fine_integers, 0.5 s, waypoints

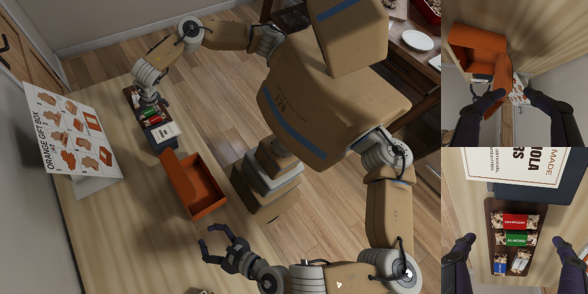R 497 -412 950, 1 -23 -97, 100 4 0, 126, tips 0 -73 146, 0 72 147. L 554 186 1069, 33 -75 -58, 91 41 -1, 28, tips 0 23 146, 0 -22 147. Base. Camera 593 248 1781, -29 -37 -88, -85 52 6
49735,-41223,94993,20518,21423,-2366,12610,0,-7254,14588,0,7199,14658,55362,18627,106924,12273,18996,-6439,2816,0,2276,14637,0,-2200,14694,0,0,0

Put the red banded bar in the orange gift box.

49834,-41340,89008,20462,21467,-2353,12610,0,-7254,14584,0,7197,14662,55365,18625,106918,12280,18999,-6429,2814,0,2277,14683,0,-2209,14689,23,-21,1
